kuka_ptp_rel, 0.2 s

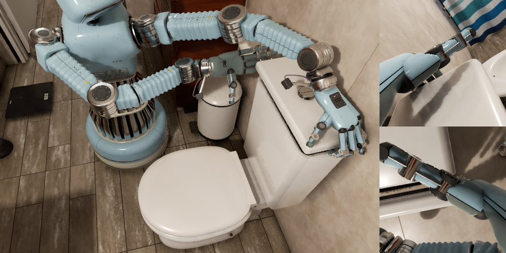R joints 112 -7 -72 80 -27 -36 -28, 464 493 478, 71 37 60, -27 93 -25, 108, tips 123 35 39, 30 206 84, 4 218 91, -20 206 87, -43 176 76. L joints 126 90 -103 42 118 -47 -12, 757 598 425, 5 1 -100, -97 -23 -5, 0, tips 112 -93 55, 25 -108 127, 7 -111 127, -14 -119 123, -30 -152 106. Torso joints 86. Camera 1095 115 1083, -59 14 -80, 23 97 1

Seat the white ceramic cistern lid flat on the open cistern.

R: SET_index({index_x 0.1, index_y -1.5, index_z 3.0})
R: SET_middle({middle_x 2.0, middle_y -0.6, middle_z 0.2})
L: GRIP(0.0)
L: SET_index({index_x 0.3, index_y 3.1, index_z 1.4})
L: SET_ring({ring_x 2.8, ring_y 1.0, ring_z -0.1})
